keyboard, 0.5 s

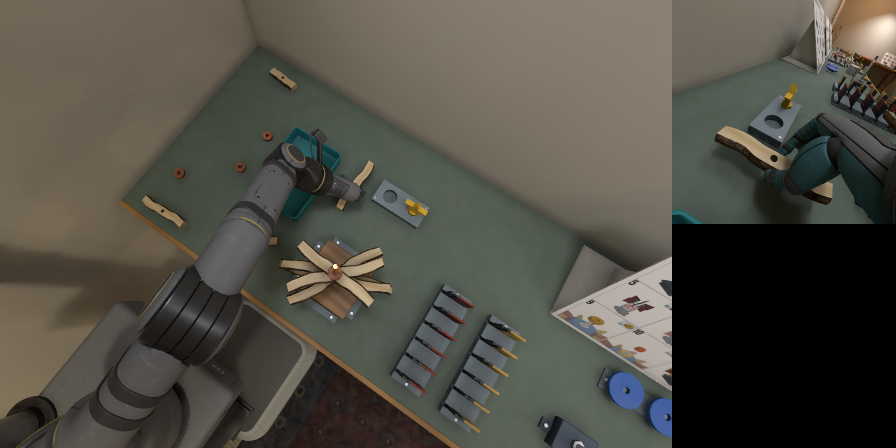R 45 690 251, 24 91 35, 82 0 -57, 9, tips 13 23 104, 13 53 105, 5 37 54. Base. Camera 729, 0 97 23, 100 0 0

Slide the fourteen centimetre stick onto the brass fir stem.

> a16 r103 s55 e5 x9 thumb 0 6 -2 index 1 -6 -2
